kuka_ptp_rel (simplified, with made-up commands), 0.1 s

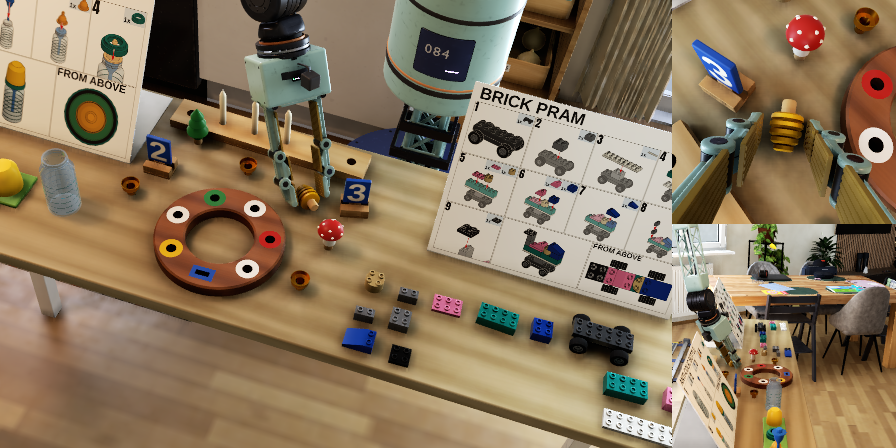R joints 26 40 126 86 28 -151, 702 -155 32, 37 34 -87, 67 -74 0, 48. Torso joints 154. Camera 1690 69 1123, -64 -10 -76, -27 96 10

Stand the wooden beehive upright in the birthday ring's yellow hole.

GRIP(29.5)
